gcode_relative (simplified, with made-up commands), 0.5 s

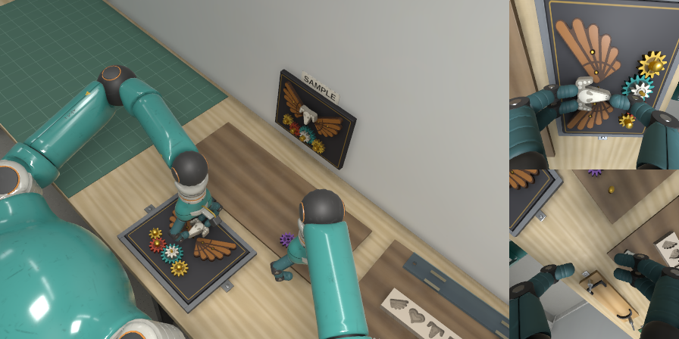R 420 -304 168, 0 -1 -100, 80 -60 0, 52, tips 0 -35 131, 12 34 133, -12 34 133. L 375 -14 47, -1 0 -100, -100 2 1, 40, tips 0 29 130, 12 -28 131, -12 -29 131. Base. Camera 11 -517 1074, 46 41 -79, 71 -71 4

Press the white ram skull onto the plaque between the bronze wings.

T2 G91 G1 X-1.5 Y1.2 Z-5.1 A0.7 B-0.9 C0.3 S26.0
